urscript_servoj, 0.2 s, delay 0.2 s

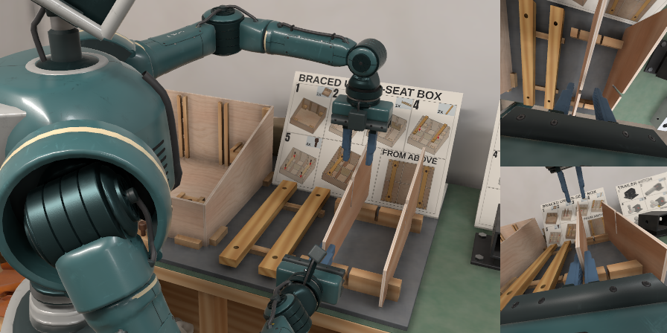R joints 21 21 -65 94 -96 -7 -55, 439 103 100, 58 82 0, 82 -58 -1, 6. L joints 98 41 -101 81 94 -86 94, 545 249 220, 3 4 -100, 82 -58 0, 36. Torso joints 499. Base. Camera 114 -761 723, 18 88 -44, 98 -20 1
servoj([0.3697, 0.3615, -1.1273, 1.6487, -1.6809, -0.1244, -0.9611]) # right
rq_move(242) # right
servoj([1.7177, 0.7082, -1.7580, 1.4114, 1.6478, -1.5055, 1.6452]) # left
rq_move(172) # left
set_torso([0.499])
set_base([0.000, 0.000, 0.0000])

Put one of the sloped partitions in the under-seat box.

servoj([0.3717, 0.3629, -1.1305, 1.6515, -1.6850, -0.1296, -0.9559]) # right
rq_move(255) # right
servoj([1.6314, 0.7130, -1.7802, 1.4086, 1.6002, -1.4116, 1.6455]) # left
set_base([0.000, 0.000, 0.0002])
